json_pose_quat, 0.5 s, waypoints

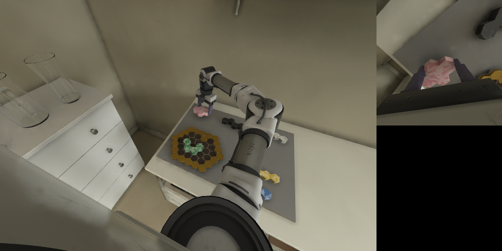R 856 188 64, 0 -2 -100, -40 -91 2, 70. Base. Camera 242 31 625, 61 26 -75, 40 -92 0
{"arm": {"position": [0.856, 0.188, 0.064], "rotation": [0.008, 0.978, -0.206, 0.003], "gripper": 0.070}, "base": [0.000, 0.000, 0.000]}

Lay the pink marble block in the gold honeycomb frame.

{"arm": {"position": [0.716, 0.181, 0.084], "rotation": [0.002, 0.999, -0.053, 0.001], "gripper": 0.061}}
